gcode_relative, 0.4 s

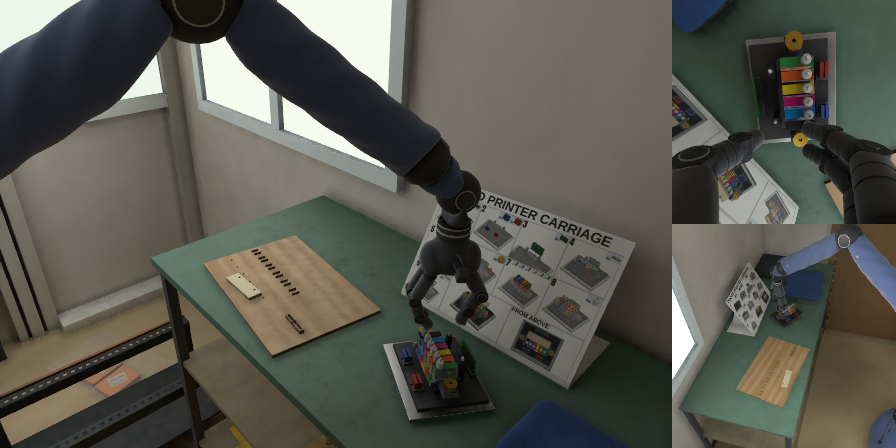R -78 -1105 110, 0 1 -100, 45 90 1, 47, tips 0 -37 177, 15 32 177, -15 35 178. Base. Camera -692 -567 736, 79 -39 -47, -45 -89 -1

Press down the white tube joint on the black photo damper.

G91 G1 X4.2 Y17.0 Z15.9 A1.0 B-0.9 C0.0 S52.0
M100 (index) 0.0 2.2 0.6
